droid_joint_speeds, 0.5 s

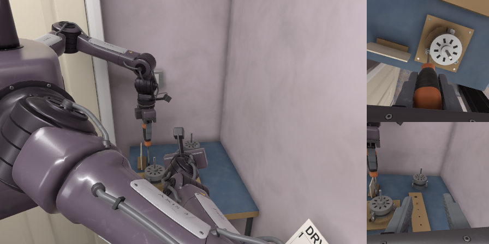R joints 53 63 -94 129 15 -19 -138, 464 -19 295, 66 71 -27, 75 -60 26, 44. L joints 107 51 -120 100 -73 7 -58, 480 279 219, -1 1 -100, -27 -96 -1, 29. Torso joints 922. Base. Camera 48 -554 707, 54 73 -42, 81 -59 1

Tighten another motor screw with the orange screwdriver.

[0.00, 0.00, 0.00, 0.00, 0.00, 0.00, 0.00, 0.60, -0.10, 0.05, 0.15, -0.02, -0.07, -0.02, 1.93, 0.99, -0.002, 0.000, 0.000, 0.000]
